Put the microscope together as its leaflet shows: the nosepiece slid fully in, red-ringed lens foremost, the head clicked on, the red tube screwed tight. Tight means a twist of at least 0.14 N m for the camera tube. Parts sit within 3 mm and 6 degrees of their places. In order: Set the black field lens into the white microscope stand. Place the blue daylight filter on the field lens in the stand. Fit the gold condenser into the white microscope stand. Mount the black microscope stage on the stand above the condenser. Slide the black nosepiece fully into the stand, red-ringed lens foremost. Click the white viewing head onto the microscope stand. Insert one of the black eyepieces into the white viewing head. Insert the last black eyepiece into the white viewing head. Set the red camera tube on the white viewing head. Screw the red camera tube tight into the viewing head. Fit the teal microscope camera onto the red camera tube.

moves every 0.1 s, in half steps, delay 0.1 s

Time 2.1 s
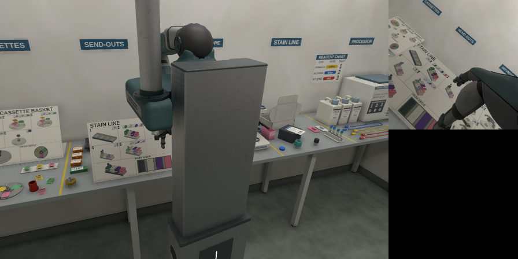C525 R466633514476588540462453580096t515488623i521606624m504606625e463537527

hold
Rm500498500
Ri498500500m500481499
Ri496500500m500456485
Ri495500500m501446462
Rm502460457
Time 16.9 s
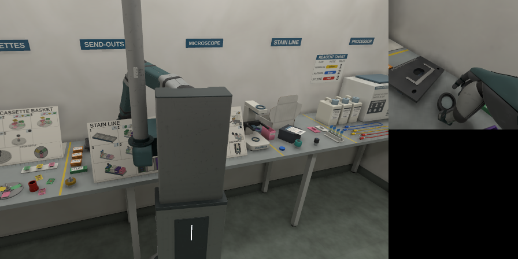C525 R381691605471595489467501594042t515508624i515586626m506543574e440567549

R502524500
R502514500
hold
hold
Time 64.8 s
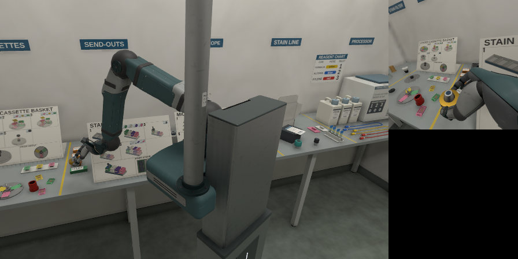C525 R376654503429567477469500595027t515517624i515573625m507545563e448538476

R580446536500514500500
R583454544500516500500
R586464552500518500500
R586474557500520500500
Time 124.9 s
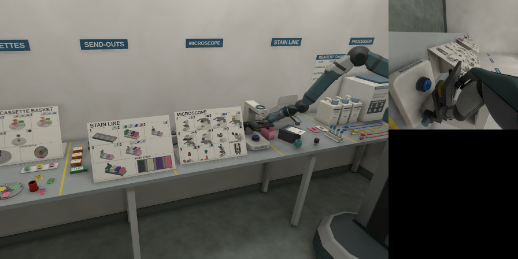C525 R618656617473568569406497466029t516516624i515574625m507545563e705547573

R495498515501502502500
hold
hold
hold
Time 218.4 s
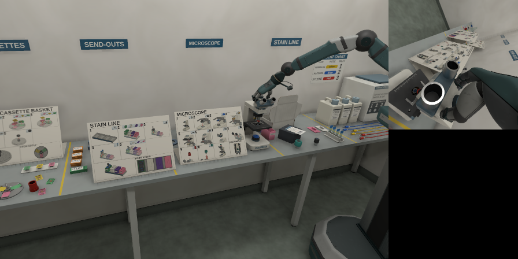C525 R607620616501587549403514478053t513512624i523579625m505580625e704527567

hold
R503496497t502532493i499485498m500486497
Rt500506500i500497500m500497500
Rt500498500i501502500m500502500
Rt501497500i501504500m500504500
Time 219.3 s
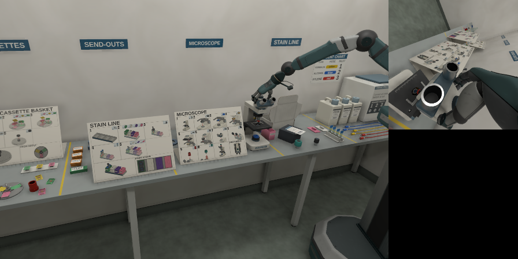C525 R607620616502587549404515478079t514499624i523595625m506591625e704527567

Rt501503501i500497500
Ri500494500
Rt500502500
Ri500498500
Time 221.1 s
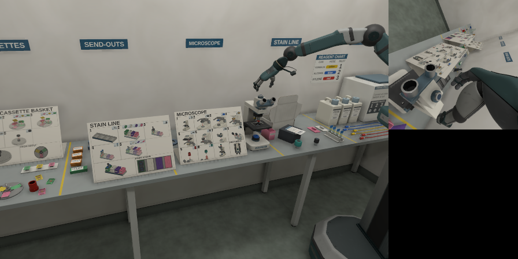C525 R608600616503587549404516477072t515503624i524591625m506591625e709521565

hold
hold
R500500503
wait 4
Rt500497500i499503501m499490498
Rt500492500i496509500m499469486
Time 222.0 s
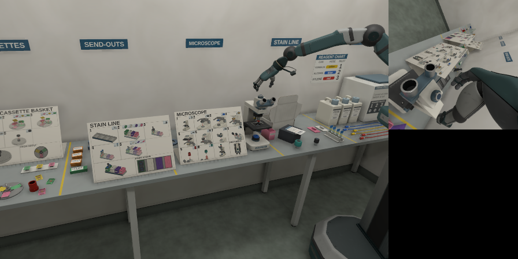C525 R608600617503587550404516477072t515503624i523591625m506590625e709521565

Rt500488499i493512499m499460467
Rt500488499i493511498m501467456
Rm501484467
Rm501495487
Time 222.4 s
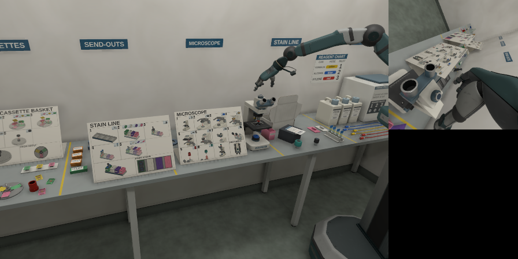C525 R608600617503587550404516477072t515489623i516606624m506544581e709521565

Rm500499494
hold
R507502502498502501500t500514501i500491502
R525506505498506501500t500516502i500488502
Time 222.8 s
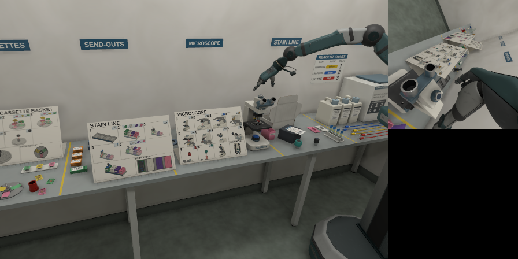C525 R608600617503587549404516478067t515492624i515603624m506543575e710521565

R547510509496512501500t500514501i500487501
R571516513493518504500t500511500i500489500
R584524515493522504500t500510500i500489500
R591530517491524505500t500510500i500489500
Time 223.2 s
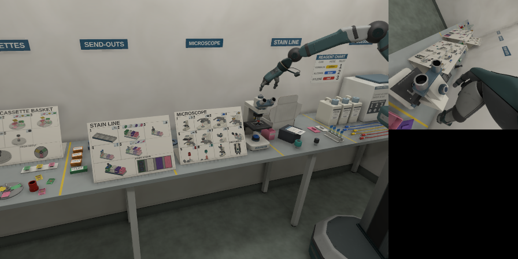C525 R622604619506589545401513489041t515509625i515586626m506543575e717514565

R594538517490526503500t500504500i500496500
R595544519488528505500t500502500i500496500
R592548519488528505500t500502500i500497500
R588552517490528506500
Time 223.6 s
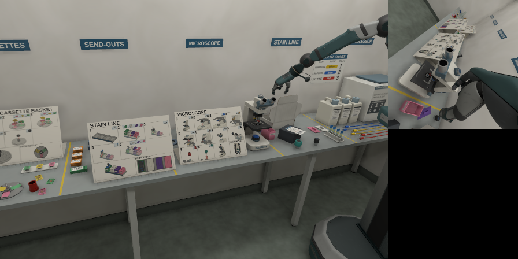C525 R640612622510592537401509506033t515514625i515580626m506543575e725509565

R585558517490530506500t501508499i501491499m500500499
R584562518490530506500t500501500i500499500
R582566516490530506500t500499500
R580568513488530508500
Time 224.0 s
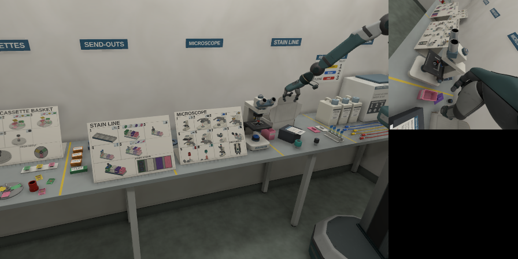C525 R660627625512596526404504529028t515517625i516576626m506543574e728509569

R579570512489532509500m500500501
R580570511491532508500
R580570508491530508500
R580568505491530508500
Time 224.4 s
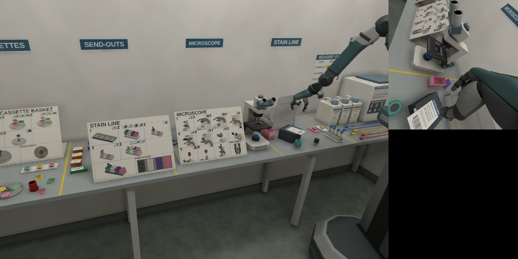C525 R676642626511598516414501551030t515516625i515578626m506543575e728512576

R581570502491532508500
R581570499491532508500
R578570496492532509500
R579568493492532509500
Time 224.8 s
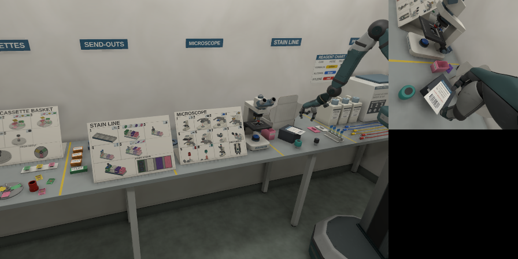C525 R691655625507599508426500567030t515516625i515578626m506543575e728519586

R577566492494530508500
R570560490494526508500
R558548490495522507500
R542534493497516505500
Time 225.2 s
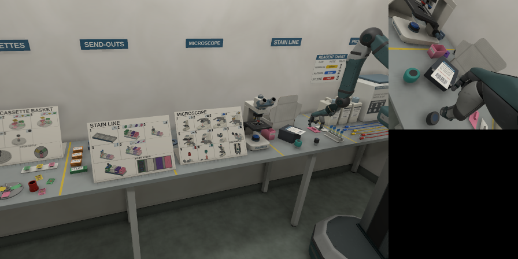C525 R707670622501600501444499583030t515516625i515578626m506543575e728529597

R527522495498510501500
hold
hold
R500498500500500500500
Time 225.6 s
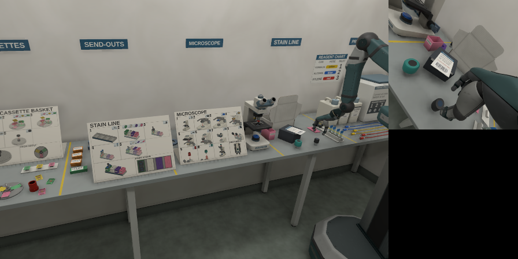C525 R710672622500600500447500585030t515516625i515578626m506543575e729532599

hold
R500500500
hold
R500506500
R501520502
R503534500
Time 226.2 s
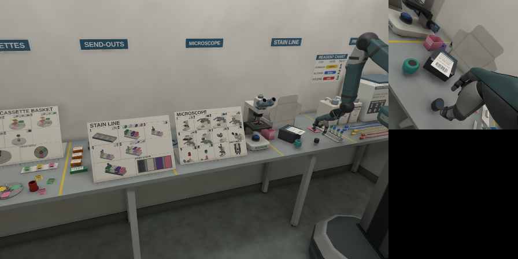C525 R710673622500600500447500585030t515516625i515578626m506543575e728534600

R502542499
R500542500
R500540500
R501536502
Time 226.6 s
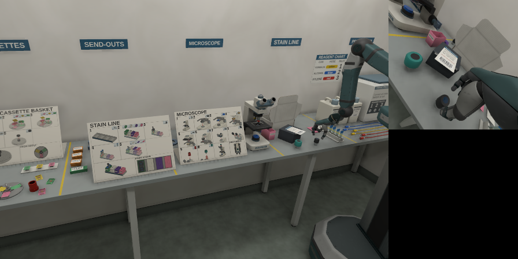C525 R711683622500600500447500585030t515516625i515578626m506543575e726543604

R502530499
R500522500
R500510500
hold
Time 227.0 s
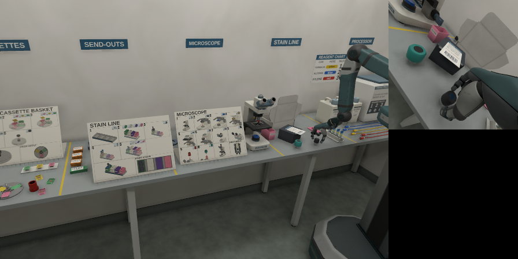C525 R711688622500600500447500585030t515516625i515578626m506543575e725548606

hold
hold
Rt500504500i500496500
Rt500506500i500495500
Ri500494500
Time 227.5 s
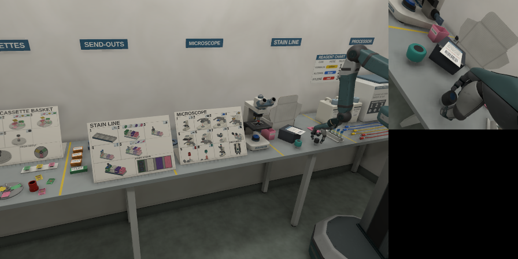C525 R711688622500600500447500585025t515519625i515575626m506543575e725548606

Rt500505500i500494500
Rt500505500i500494500
Rt500505500i500494500
Rt500505500i500494500
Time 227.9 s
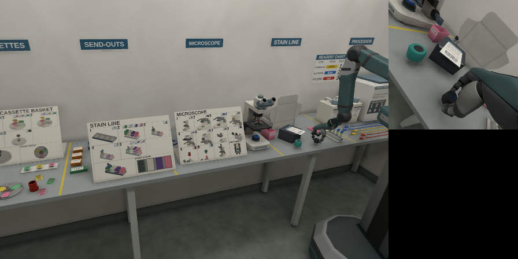C525 R711688622500600500447500585016t515525625i516568626m506543575e725548606

Rt500501500i500498500
Rt501508498i501491498m500500499
Rt501517495i502483494m500500497
Rt502525492i503476491
Rt502524492m500500497
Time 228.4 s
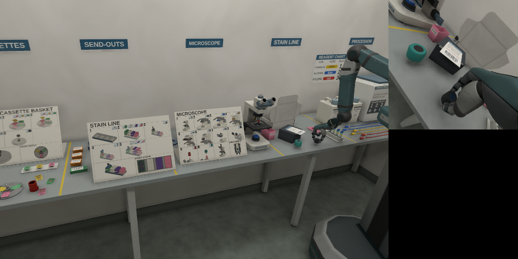C525 R711688622500600500447500585014t515526624i515565625m506543572e725548606

Rt502525492i504477492m500500497
Rm500500497
Rm500500497
hold
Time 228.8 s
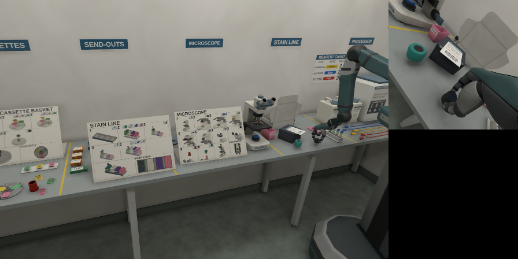C525 R711688622500600500447500585013t515526624i516566625m506543569e725548606

R500484500t502524492m500500497
R500464500
R500448500m500500497
R499442498
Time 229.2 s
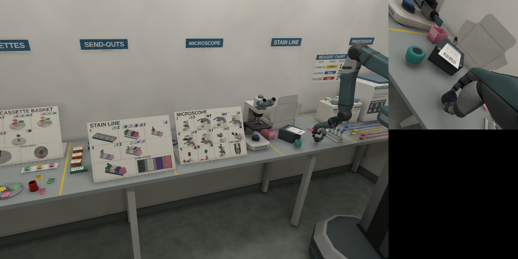C525 R711683622500600500447500585013t515527624i516566625m506544566e726541604

R492440499500494497500m500501498
R482440500502488496500
R465442499505480493500
R452446496508472491500
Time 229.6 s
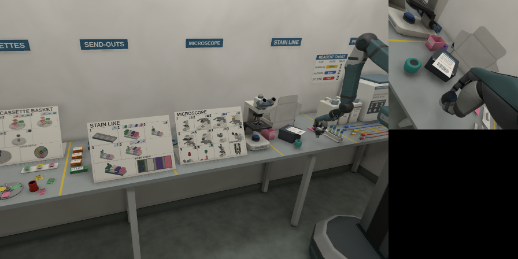C525 R707669622503600503440500580014t515527624i516566625m506544564e728528596

R445448494508468488500
R441446493508466488500
R438444489509466489500
R437444488509466489500
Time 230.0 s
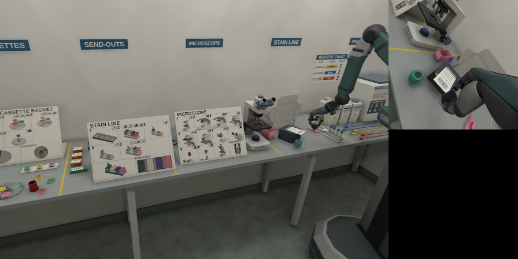C525 R697659621509599509424501565014t515527624i516566625m506545564e728518585

R439446487509466489500
R439446484511466491500
R438444480511466491500
R436444478511466491500
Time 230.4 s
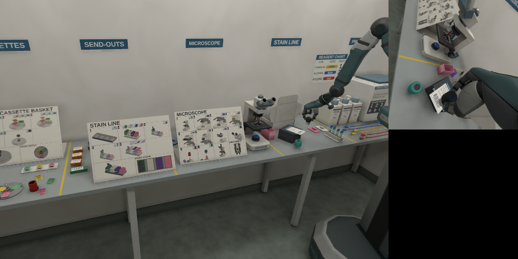C525 R684647619513597520410503544014t515527624i516566625m506545564e728511575

R438444477511468491500
R440444475511468491500
R438442471512466492500
R437442470512466492500
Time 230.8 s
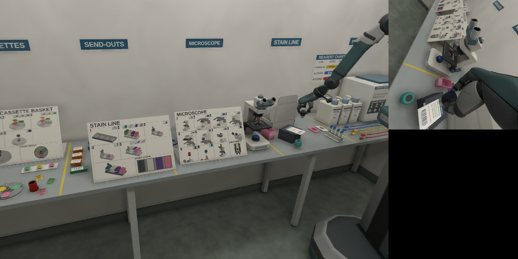C525 R669633614513594533402507518014t515527624i516566625m506545564e730506566

R439442468512466492500
R439442465512468492500
R439440463512468492500
R438440461512466492500
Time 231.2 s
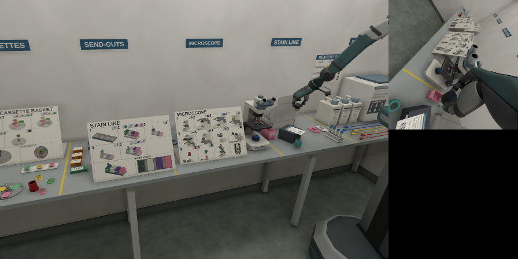C525 R656620607509590544401513494014t515527624i516566625m506545564e732503559

R438442461513466494500
R436448462513466494500
R433456462513466494500
R432464463515468495500
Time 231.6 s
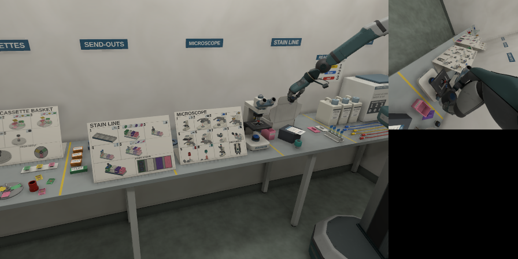C525 R644609601502585553405518473014t515527624i516566625m506545564e731503554

R428472465515468495500
R426478466515468495500
R425486467515468495500
R423494468517466496500
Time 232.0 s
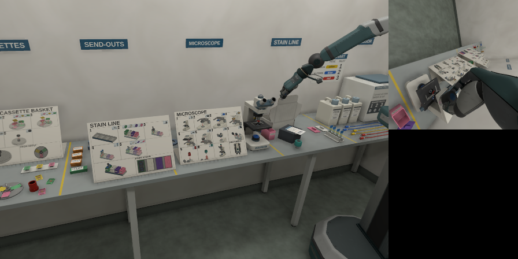C525 R627603594490578562417527452014t515527624i516566625m506545564e725506553

R426500471516470497500
R431506475513474497500
R446506480512480498500
R464506486507486499500
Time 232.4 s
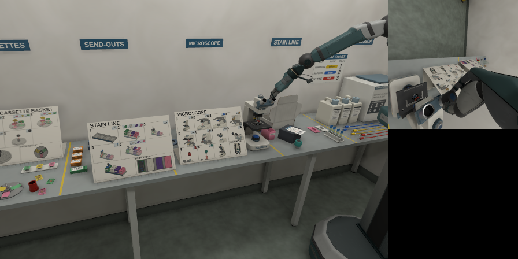C525 R613604589480572566428535440014t515527624i516566626m506545564e716512553

R482502492
R493500495501498502500
hold
hold
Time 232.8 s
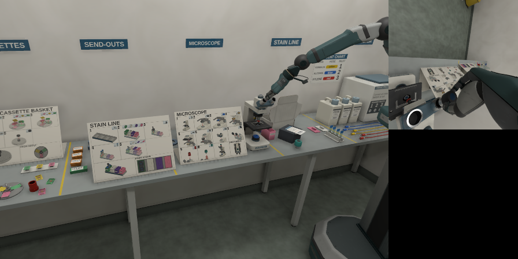C525 R609604588477571567430536438014t515527624i516566626m506545564e714513552

hold
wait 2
R501500502500502503500
R503500500498504507500
R503500500497506508500
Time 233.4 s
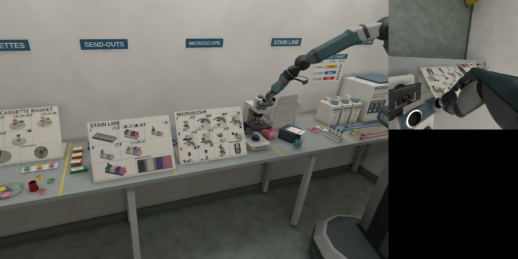C525 R609604588476571567428533439014t515527624i516566626m506545564e715512552

R502498499497506508500
R500498500497506508500
R500500500497506505500
hold
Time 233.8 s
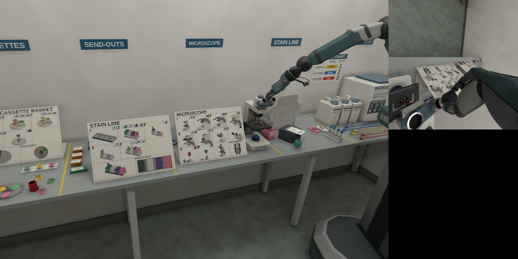C525 R609604588475571566424528441014t515527624i516566626m506545564e715512552

hold
R502500499501500502500
hold
R500498500500500500500
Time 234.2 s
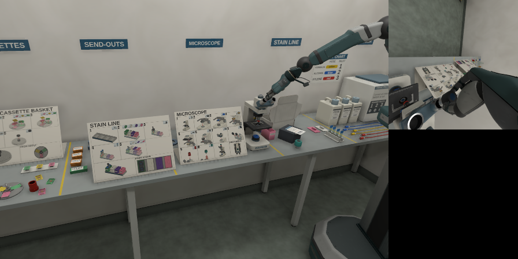C525 R610604588475571566424528441014t515527624i516566626m506545564e716511552

R500500500
hold
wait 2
R500500503
R500504506500502503500
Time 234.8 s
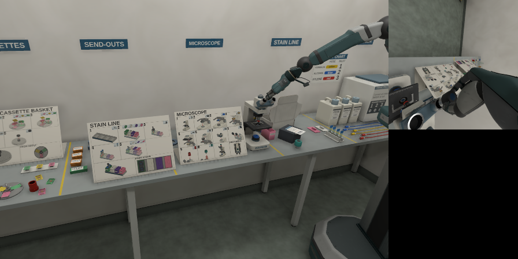C525 R610604588475571566424528441014t515527624i516566626m506545564e716512552

R498508507
R497508508500502503500
R497508508500502503500
R498506507500502503500
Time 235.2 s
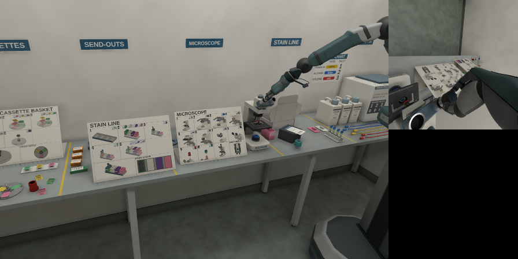C525 R609606589475570566422526443014t515527624i516566626m506545564e715512553

R498506507500502503500
R498506507500504503500
R498508507
R498508507500502503500
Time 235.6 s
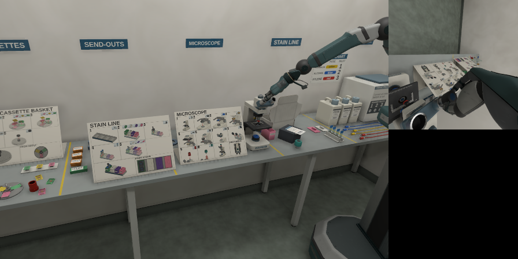C525 R608607591475570566421524444014t515527624i516566626m506545564e714513554

R497508508500504503500
R499508508498504501500
R498506507500504503500
R498506507500502503500
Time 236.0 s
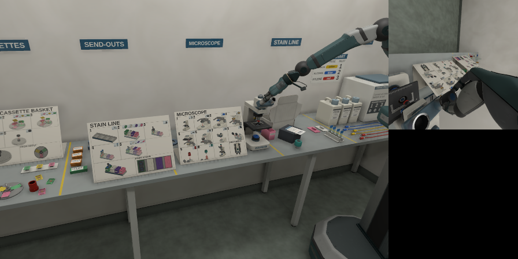C525 R608609592475571566419523446014t515527624i516566626m506545564e713514555

R498506507500502503500
R498508507500502503500
R498506507498502501500
hold
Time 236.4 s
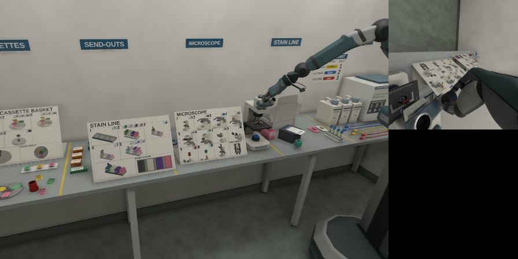C525 R607611594475570567418521447013t515527624i516566626m506545564e712515555

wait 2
R500502503t501512497i501488497
Rt500499500i500499500
Rt500498500i500502500
Rt500496500i500504500
Rt500492500i500508500m500499503
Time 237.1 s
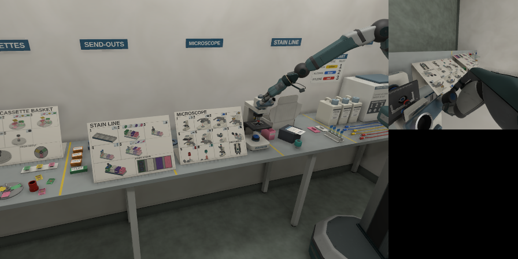C525 R607611594475570566418521447018t515524624i515569626m506545564e712515555

Ri500508499m500499506
R500498497t500496500i500505500m500500506
Ri500501500m500500506
Rm500500505
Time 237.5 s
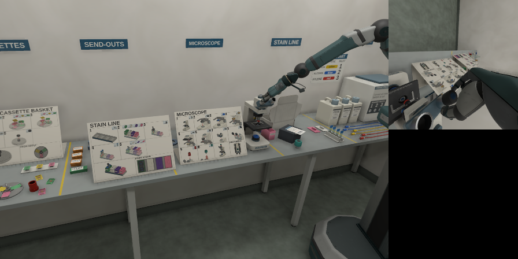C525 R607611594475570566418521447027t515518624i515576626m506544571e712515555

hold
hold
Rm500500501
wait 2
R503494495
R507482484500498500500
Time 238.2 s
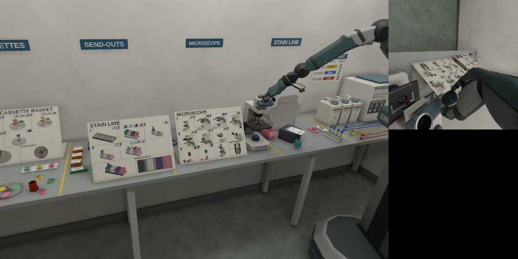C525 R608610594475570566418521447027t515518624i515576626m506543574e712515555

R511468470500496500500
R513460463500494500500
R513464466
R509472474500496500500
